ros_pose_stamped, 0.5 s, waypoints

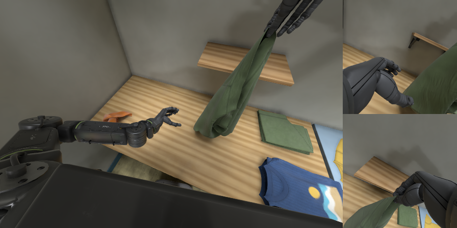R 493 -170 632, 12 9 -99, 91 -41 7, 0, tips 10 33 105, 19 41 105, 4 47 106, -11 39 102, -24 40 92. L 412 34 304, 26 -87 -43, -96 -29 0, 65, tips 13 0 104, 17 -79 105, 3 -78 105, -11 -78 102, -23 -80 90. Base. Head 10 55. Camera 125 13 743, 56 10 -82, 18 -98 0
right_pose: {position: {x: 0.4929, y: -0.1698, z: 0.6323}, orientation: {x: -0.835, y: -0.545, z: -0.074, w: 0.003}}
right_gripper: {position: 0.0000}
right_thumb: {thumb_x: 0.0100, thumb_y: 0.0332, thumb_z: 0.1052}
right_index: {index_x: 0.0190, index_y: 0.0411, index_z: 0.1052}
right_middle: {middle_x: 0.0044, middle_y: 0.0469, middle_z: 0.1057}
right_ring: {ring_x: -0.0107, ring_y: 0.0385, ring_z: 0.1020}
right_little: {little_x: -0.0235, little_y: 0.0399, little_z: 0.0919}
left_pose: {position: {x: 0.4119, y: 0.0343, z: 0.3037}, orientation: {x: 0.679, y: -0.503, z: 0.429, w: 0.320}}
left_gripper: {position: 0.0652}
left_thumb: {thumb_x: 0.0125, thumb_y: -0.0004, thumb_z: 0.1041}
left_index: {index_x: 0.0173, index_y: -0.0785, index_z: 0.1050}
left_middle: {middle_x: 0.0034, middle_y: -0.0778, middle_z: 0.1050}
left_ring: {ring_x: -0.0106, ring_y: -0.0784, ring_z: 0.1023}
left_little: {little_x: -0.0234, little_y: -0.0796, little_z: 0.0900}
base: {forward: 0.0000, left: 0.0000, turn_left: 0.000}
head: {pan: 0.176, tilt: 0.962}

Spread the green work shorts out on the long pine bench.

right_pose: {position: {x: 0.5022, y: -0.1640, z: 0.6331}, orientation: {x: -0.902, y: -0.423, z: -0.088, w: 0.017}}
right_thumb: {thumb_x: 0.0162, thumb_y: 0.0636, thumb_z: 0.0901}
right_index: {index_x: 0.0150, index_y: 0.0245, index_z: 0.0966}
right_middle: {middle_x: 0.0043, middle_y: 0.0377, middle_z: 0.1011}
right_ring: {ring_x: -0.0106, ring_y: 0.0387, ring_z: 0.1018}
right_little: {little_x: -0.0235, little_y: 0.0398, little_z: 0.0919}
left_pose: {position: {x: 0.4022, y: 0.0276, z: 0.3126}, orientation: {x: 0.691, y: -0.486, z: 0.440, w: 0.306}}
left_gripper: {position: 0.0658}
left_thumb: {thumb_x: 0.0125, thumb_y: 0.0000, thumb_z: 0.1039}
left_index: {index_x: 0.0175, index_y: -0.0786, index_z: 0.1049}
left_middle: {middle_x: 0.0040, middle_y: -0.0784, middle_z: 0.1047}
left_ring: {ring_x: -0.0104, ring_y: -0.0780, ring_z: 0.1023}
left_little: {little_x: -0.0232, little_y: -0.0793, little_z: 0.0904}
base: {forward: -0.0001, left: -0.0001, turn_left: 0.000}
head: {pan: 0.176, tilt: 0.960}
